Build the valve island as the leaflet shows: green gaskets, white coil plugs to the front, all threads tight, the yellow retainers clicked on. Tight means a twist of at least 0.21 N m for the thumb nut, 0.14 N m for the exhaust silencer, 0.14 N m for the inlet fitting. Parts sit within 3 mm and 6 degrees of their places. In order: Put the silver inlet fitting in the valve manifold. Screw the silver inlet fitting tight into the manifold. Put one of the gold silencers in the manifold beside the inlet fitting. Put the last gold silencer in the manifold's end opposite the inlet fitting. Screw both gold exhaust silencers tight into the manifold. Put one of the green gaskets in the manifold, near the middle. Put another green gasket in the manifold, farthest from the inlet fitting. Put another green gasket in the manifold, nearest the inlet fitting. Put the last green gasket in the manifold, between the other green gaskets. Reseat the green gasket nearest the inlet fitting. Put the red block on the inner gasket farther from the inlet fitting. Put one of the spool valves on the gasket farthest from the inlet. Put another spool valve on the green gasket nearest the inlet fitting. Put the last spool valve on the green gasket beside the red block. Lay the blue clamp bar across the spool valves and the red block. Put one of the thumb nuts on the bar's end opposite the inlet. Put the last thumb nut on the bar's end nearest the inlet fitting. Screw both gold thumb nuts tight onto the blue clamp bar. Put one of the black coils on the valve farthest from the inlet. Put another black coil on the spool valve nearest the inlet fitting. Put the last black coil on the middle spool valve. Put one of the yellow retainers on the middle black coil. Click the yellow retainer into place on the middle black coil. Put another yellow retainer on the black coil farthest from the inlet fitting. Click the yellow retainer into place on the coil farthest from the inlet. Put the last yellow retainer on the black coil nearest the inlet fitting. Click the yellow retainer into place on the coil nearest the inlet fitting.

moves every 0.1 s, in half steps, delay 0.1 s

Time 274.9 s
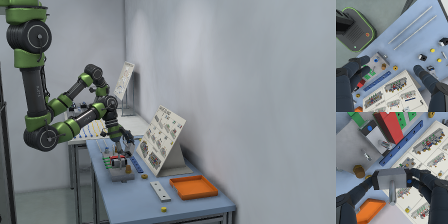C512 R451634661539581543501453588068t500457645i512543646m488543646e379599585 L409607742500600500547500589087t500553646i512449647m488449647e343599685

R468496574447404479500
R467496572445402485500
R465496573445400489500
R461496571447398493500
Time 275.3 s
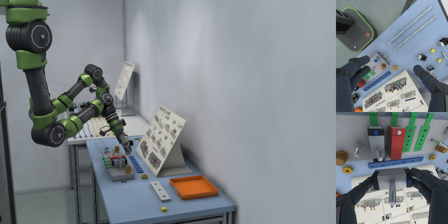C512 R446633674525591534445485582068t500457645i512543646m488543646e383597595 L409607742500600500547500589087t500553646i512449647m488449647e343599685

R459496570453396495500
R456498569455394495500
R453504568462392499500
R452512564464394500500
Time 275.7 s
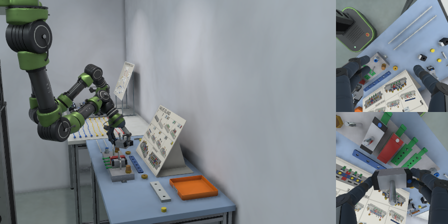C512 R439634687510598517406503534068t500457645i512543646m488543646e385595604 L409607742500600500547500589087t500553646i512449647m488449647e342599685

R453528559470402504500
R458544550475414504500
R467554537482434504500
R476556523489454505500
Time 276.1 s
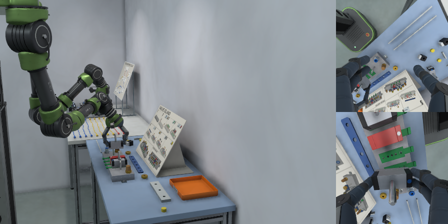C512 R431641696502600502402502480068t500457645i512543646m488543646e385593610 L409607742500600500547500589087t500553646i512449647m488449647e342599685

R486544512496476504500
R492532502499490503500
hold
R498506496500500500500
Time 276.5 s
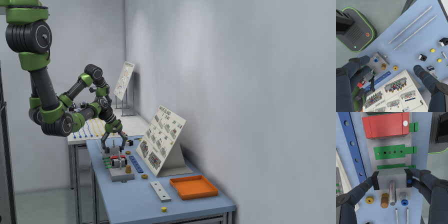C512 R430647698500600500405500470068t500457645i512543646m488543646e385593610 L409607742500600500547500589087t500553646i512449647m488449647e342599685

hold
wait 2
R501498497
R503500496
R504502496
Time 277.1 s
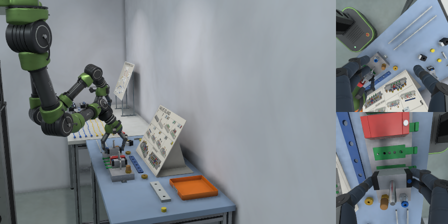C512 R430648698500600500405500470068t500457645i512543646m488543646e386593610 L409607742500600500547500589087t500553646i512449647m488449647e342599685

R503504496
R501506497
R498506496
R498506496
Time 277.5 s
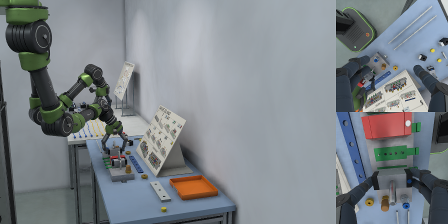C512 R430649698500600500405500470068t500457645i512543646m488543646e386593610 L409607742500600500547500589087t500553646i512449647m488449647e342599685

R498506496
R499506498
R499506498
R499506498
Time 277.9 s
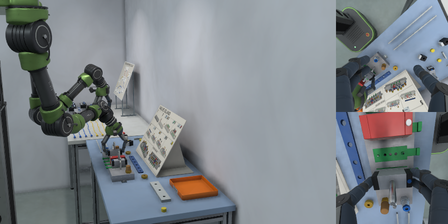C512 R430650697500600500405500470068t500458645i512543646m488543646e386593610 L409607742500600500547500589087t500553646i512449647m488449647e342599685

R499506498
R499506498
R499504498
R499502498
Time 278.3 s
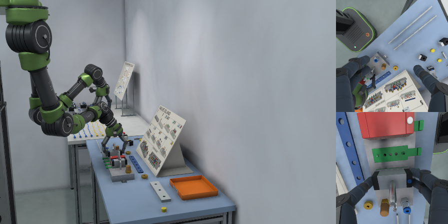C512 R430652698500600500405500470068t500458645i512543646m488543646e386593610 L409607742500600500547500589087t500553646i512449647m488449647e342599685

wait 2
R498502496t500509500i500493500m500492500
Rt500499500i500499500m500499500
Rt500498500i500501500m500501500
Rt500497500i500503500m500503500
Rt500497500i500504500m500504500
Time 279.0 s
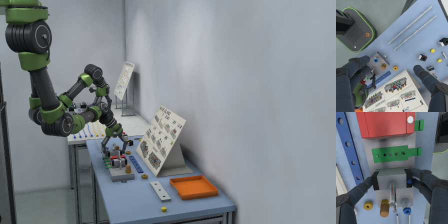C512 R430652697500600500405500470073t500455645i512545646m488545646e386593610 L409607742500600500547500589087t500553646i512449647m488449647e343599685

Rt500492500i500507500m500507500
R499498498t500494500i500505500m500505500
hold
hold
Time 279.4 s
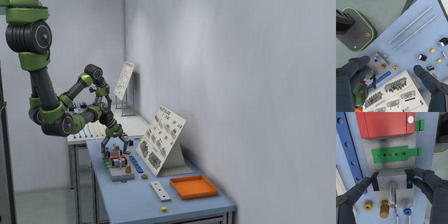C512 R430652697500600500405500470085t500448645i512551647m488551646e386593610 L409607742500600500547500589087t500553646i512449647m488449647e343599685

hold
R499494498
R499484498
R499468498
R498448496
R501426488500502500500
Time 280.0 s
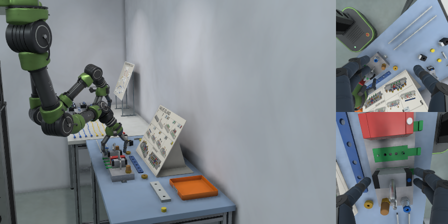C512 R430649698500600500405500470085t500448645i512551647m488551646e386593610 L409607742500600500547500589087t500553646i512449647m488449647e342599685

R504408476500504500500
R513398454500508500500
R520392428500512500500
R526394400498518501500
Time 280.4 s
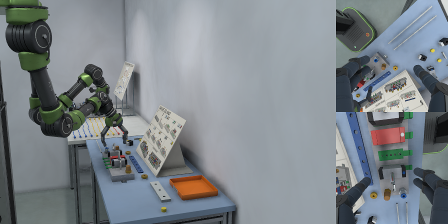C512 R432633693500600500404500473085t500448645i512551646m488551646e385594607 L409607742500600500547500589087t500553646i512449647m488449647e342599685

R530398380498522501500
R534404367498524501500
R537412359498524501500
R539428353498526501500
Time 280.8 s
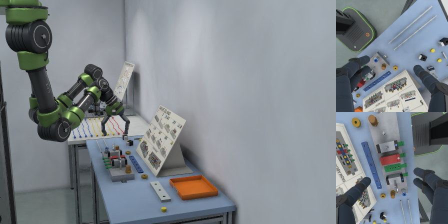C512 R437616673500600501401500485085t500448645i512551646m488551646e385596598 L409607742500600500547500589087t500553646i512449647m488449647e343599685

R540446351498526501500 L499498498
R540466348497528499500
R541482345497528499500
R540494344497528499500
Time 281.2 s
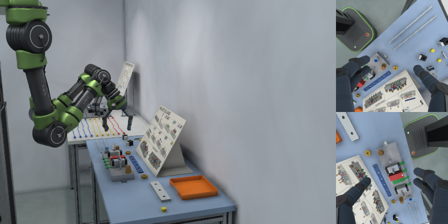C512 R443607647499600501400499501085t500448645i512551646m488551646e382598588 L409607742500600500547500589087t500553646i512449647m488449647e343599685

R540500344497528499500
R541500345497528499500
R541500345497528499500
R540500348497528499500
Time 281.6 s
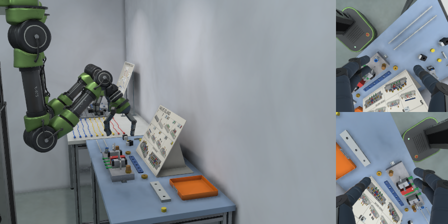C512 R450606620499600501402499517085t500448645i512551646m488551646e375599579 L409607742500600500547500589087t500553646i512449647m488449647e343599685

R540502346497528499500
R542500347499528498500
R540500348499526498500
R537500359497524499500
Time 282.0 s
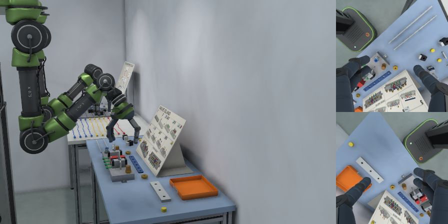C512 R457606594499600501406499533085t500448645i512551646m488551646e372599579 L409607742500600500547500589087t500553646i512449647m488449647e343599685

R532500377497522499500
R525502403497518499500
R517500431497512499500
R511500459497508499500
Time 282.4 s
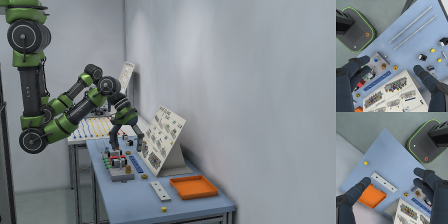C512 R462606573499600501410499544085t500448645i512551646m488551646e375599579 L409607742500600500547500589087t500553646i512449647m488449647e343599685

R504500480
L498498501501496497500
L502498504505488493500
L508500507509472487500
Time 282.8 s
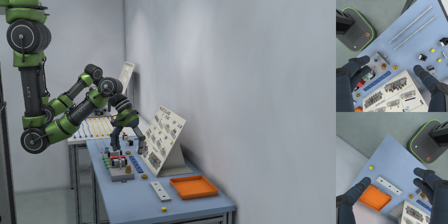C512 R463606570499600500412499547085t500448645i512551646m488551646e376599579 L409606742501600500545499589087t500553646i512449647m488449647e342599685

L516500510513452480500
L523500515514432471500
L530500521514414462500
L537500524510402453500
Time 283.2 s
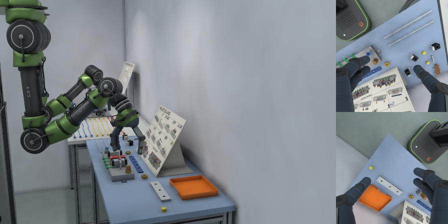C512 R463606570500600500412500547085t500448645i512551646m488551646e376599579 L413607744512599509516489598087t500553646i512449647m488449647e340599684

L538500528506398445500
L538500528501398439500
L538500528498400434500
L538500528491404428500
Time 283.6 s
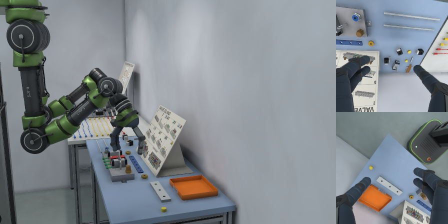C512 R463606570500600500412500547085t500448645i512551646m488551646e376599579 L420607749533591526453492588087t500553646i512449647m488449647e343599685

L538500528486408422500
L538502528479412421500
L539502530470416421500
L539500530463422425500
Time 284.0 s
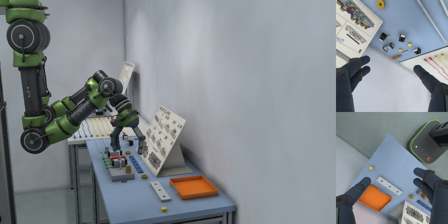C512 R463606570500600500412500547085t500448645i512551646m488551646e376599579 L428607754553574542418530549087t500553646i512449647m488449647e345599686

L540500531454426427500
L539498530448430432500
L542498530441432436500
L542498530437432440500
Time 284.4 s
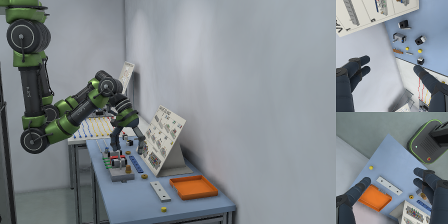C512 R463606570500600500412500547085t500448645i512551646m488551646e376599579 L436607760561562549429571499087t500553646i512449647m488449647e351598690

L542498530434434444500
L540498531431434447500
L539496530429434451500
L542496530425430457500
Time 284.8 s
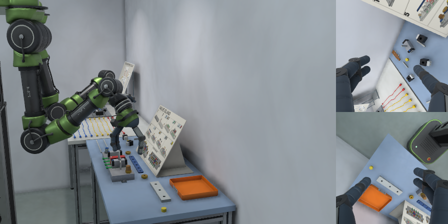C512 R463606570500600500412500547085t500448645i512551646m488551646e376599579 L444607765561561549467577446087t500553646i512449647m488449647e357597698

L544496530420428466500
L545498531418424474500
L545498531417422481500
L545506531418416487500
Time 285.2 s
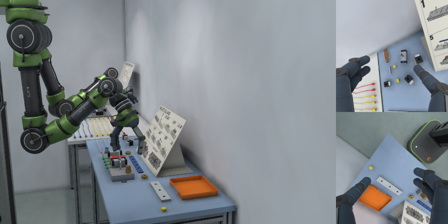C512 R463606570500600500412500547085t500448645i512551646m488551646e376599579 L452607770553573543513544411087t500553646i512449647m488448647e365593708

L543518532421412495500
L542536530425408502500
L545556531428404509500
L546574530436400514500
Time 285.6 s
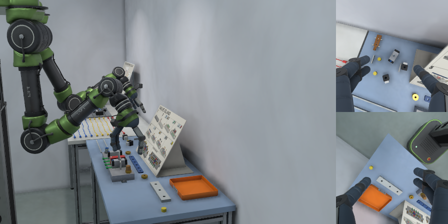C512 R463606570500600500412500547085t500448645i512551646m488551646e376599579 L460611776535590528561501420087t500553646i512449647m488448647e373588716

L546592530444396517500
L543602528455400518500
L537604524464408518500
L529592519475426517500
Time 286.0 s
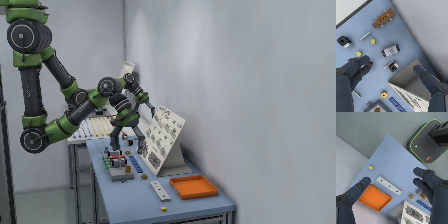C512 R463606570500600500412500547085t500448645i512551646m488551646e376599579 L467628781512599509595491472087t500553646i512449647m488448647e382582722

L521578514483446515500
L511558508493468513500
L504540503497484508500
L498522501
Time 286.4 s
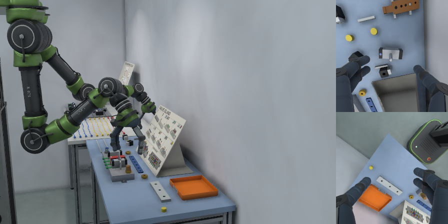C512 R463606570500600500412500547085t500448645i512551646m488551646e376599579 L471641783501600500600499503087t500553646i512449647m488448647e388576725

L497510499
hold
hold
hold
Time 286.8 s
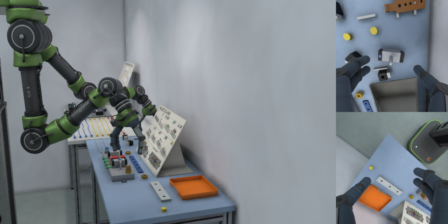C512 R463606570500600500412500547085t500448645i512551646m488551646e376599579 L471643783500600500600500505087t500553646i512449647m488448647e389576726

L497508499
L496520497
L496538497498502501500
L495550498
L495558498
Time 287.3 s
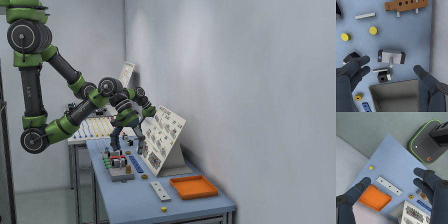C512 R463606570500600500412500547085t500448645i512551646m488551646e376599579 L471648783500600500600500504087t500553646i512449647m488448647e390575727

L495560498
L497550499
L499536498
L499520498
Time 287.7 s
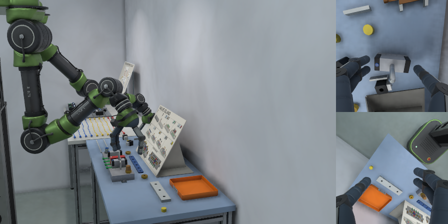C512 R463606570500600500412500547085t500448645i512551646m488551646e376599579 L470658783500600499600500504087t500553646i512449647m488448647e392571729

hold
hold
hold
hold
hold
